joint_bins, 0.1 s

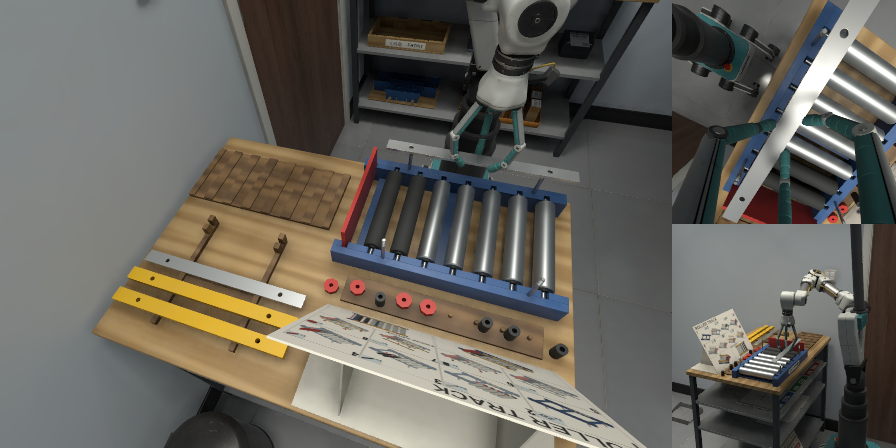R joints 118 31 -96 135 107 -81 101, 406 -13 141, 0 0 -100, 100 0 0, 44, tips 0 -18 202, 28 18 200, -28 18 200. Torso joints 267. Base. Camera 983 -86 683, -52 -24 -82, -32 95 -7

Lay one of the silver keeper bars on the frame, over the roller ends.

128 128 128 132 129 129 132 43 128 128 128 128 128 128 128 128 128 128 128 128 128
